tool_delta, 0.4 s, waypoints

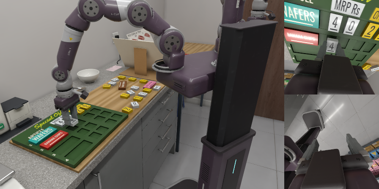R 607 269 1213, 0 100 0, 85 0 53, 94. L -319 512 802, 0 100 2, 44 -2 90, 33. Base. Camera 1493, -1 44 90, 100 2 0

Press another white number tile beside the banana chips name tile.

R501500500500500500500 L501496503501500501468 B500500500
